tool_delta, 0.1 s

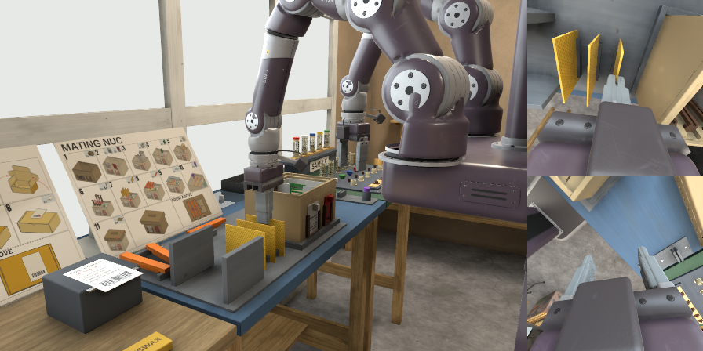R 256 224 1167, 0 100 0, -47 0 88, 70. L 0 294 891, 1 100 0, 53 0 85, 2. Base. Camera 379, 0 21 98, 100 1 0

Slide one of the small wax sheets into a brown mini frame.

R500500500 L500500489500500500498 B500500500
